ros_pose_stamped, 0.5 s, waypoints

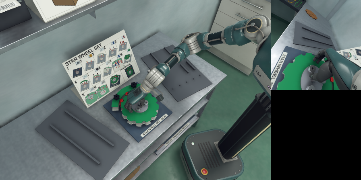R 586 -161 867, 0 -1 -100, 99 15 0, 40, tips 14 17 125, 24 72 126, 6 72 125, -10 40 66, -21 40 59. Base. Camera 719 401 1812, -14 -58 -80, -98 22 1
pose: {position: {x: 0.5859, y: -0.1612, z: 0.8672}, orientation: {x: 0.650, y: 0.760, z: -0.004, w: 0.004}}
gripper: {position: 0.0402}
thumb: {thumb_x: 0.0139, thumb_y: 0.0168, thumb_z: 0.1249}
index: {index_x: 0.0241, index_y: 0.0724, index_z: 0.1256}
middle: {middle_x: 0.0060, middle_y: 0.0718, middle_z: 0.1252}
ring: {ring_x: -0.0097, ring_y: 0.0402, ring_z: 0.0662}
little: {little_x: -0.0211, little_y: 0.0395, little_z: 0.0593}
base: {forward: 0.0000, left: 0.0000, turn_left: 0.000}

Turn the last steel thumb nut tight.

pose: {position: {x: 0.6015, y: -0.1417, z: 0.8657}, orientation: {x: 0.651, y: 0.759, z: -0.003, w: 0.003}}
gripper: {position: 0.0350}
thumb: {thumb_x: 0.0178, thumb_y: 0.0226, thumb_z: 0.1238}
index: {index_x: 0.0240, index_y: 0.0717, index_z: 0.1256}
middle: {middle_x: 0.0059, middle_y: 0.0719, middle_z: 0.1253}
ring: {ring_x: -0.0097, ring_y: 0.0402, ring_z: 0.0659}
little: {little_x: -0.0209, little_y: 0.0395, little_z: 0.0594}
base: {forward: -0.0001, left: 0.0001, turn_left: 0.001}
